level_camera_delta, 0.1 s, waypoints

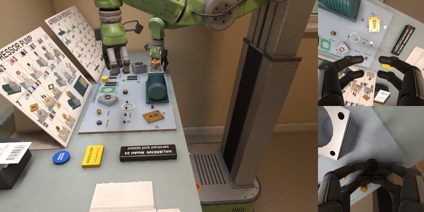R -5 470 1046, 0 100 0, 60 0 80, 22, tips 18 -17 130, 18 21 130, -18 6 131, -18 -6 131. L -131 268 602, 0 100 0, 39 1 -92, 30, tips 18 23 131, 18 -23 130, -18 -23 130, -18 23 130. Base. Camera 1278, 0 55 84, 100 0 0

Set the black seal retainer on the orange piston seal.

R500484498500500500486t500511495i500483492m500484490r500516490 L500500499500500500501t500500500i500500500m500500500r500500500 B500500500
